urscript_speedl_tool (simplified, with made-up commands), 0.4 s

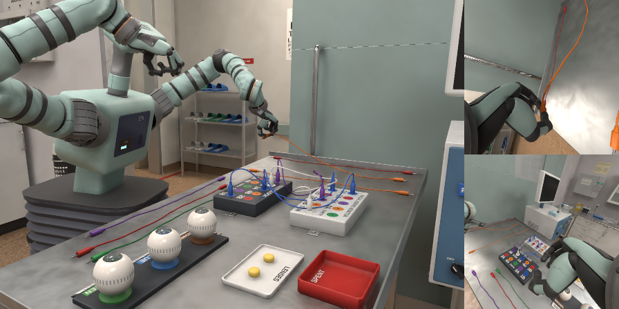R -150 2 863, 14 87 48, 96 0 -29, 10, tips 14 23 90, 15 56 91, 5 36 63. L 120 218 1290, -17 95 26, -84 0 -54, 1, tips 15 -30 90, 15 -50 91, 6 -38 52. Base. Camera 1194, 0 21 98, 100 0 0

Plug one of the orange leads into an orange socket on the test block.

right: speedl(in_tool([0.000, 0.000, 0.000, 0.00, 0.00, 0.00]), a=5)
right: rq_move(223)
right: set_thumb([0.000, 0.000, 0.000])
right: set_index([0.000, 0.000, 0.000])
right: set_middle([0.000, 0.000, 0.000])
left: speedl(in_tool([0.094, 0.098, -0.095, 0.08, 0.55, 0.39]), a=5)
left: rq_move(255)
left: set_thumb([-0.002, 0.010, 0.007])
left: set_index([-0.002, -0.010, 0.008])
left: set_middle([0.000, 0.000, 0.000])
set_base([0.000, 0.000, 0.000])
